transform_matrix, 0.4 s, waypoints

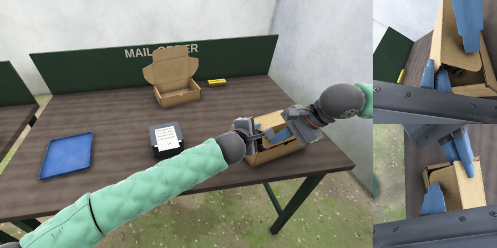R 670 -14 952, 29 39 -87, 92 14 37, 0. L 732 20 957, 56 -76 -32, -54 -4 -84, 5. Base. Camera 313 349 1416, 73 -14 -67, -22 -98 -3
right matrix: -0.264 0.919 0.291 0.670 0.910 0.137 0.391 -0.014 0.320 0.368 -0.873 0.952; gripper: 0.000
left matrix: -0.627 -0.540 0.561 0.732 -0.647 -0.040 -0.762 0.020 0.434 -0.841 -0.324 0.957; gripper: 0.005
base: 0.000 0.000 0.000

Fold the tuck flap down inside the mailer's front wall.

right matrix: -0.301 0.871 0.387 0.679 0.904 0.131 0.407 -0.013 0.304 0.473 -0.827 0.930
left matrix: -0.677 -0.437 0.592 0.725 -0.645 -0.037 -0.764 0.019 0.356 -0.899 -0.257 0.947; gripper: 0.000
